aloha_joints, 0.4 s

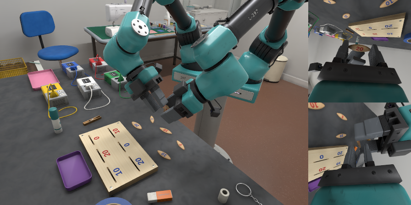R joints -13 53 69 32 55 -15, 735 0 162, 1 72 -69, -18 68 71, 22. L joints -11 48 81 34 39 -80, 720 28 145, 19 -68 -71, 92 38 -11, 55. Camera 1169 236 474, -74 -43 -53, -52 85 4
[-0.199, 0.846, 1.410, 0.588, 0.685, -1.396, 0.58, -0.220, 0.933, 1.198, 0.551, 0.965, -0.266, 0.23]

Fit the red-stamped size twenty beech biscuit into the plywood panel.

[-0.199, 0.846, 1.410, 0.587, 0.685, -1.395, 0.48, -0.229, 0.939, 1.224, 0.565, 0.921, -0.280, 0.23]
